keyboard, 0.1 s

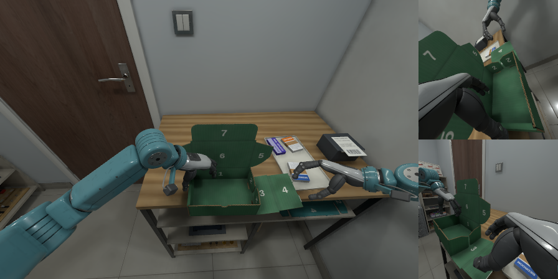R 292 430 264, -68 72 -14, -40 -20 89, 54, tips 15 12 125, 21 82 125, 5 82 125. L -31 448 294, -2 100 2, -85 -1 -52, 88, tips 15 5 124, 21 -98 125, 4 -98 126. Base. Head -2 42. Camera 549, 0 67 74, 100 0 0

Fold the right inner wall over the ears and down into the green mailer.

R> d8 f1 s3 i1 q1 l4 L> d6 q4 x1
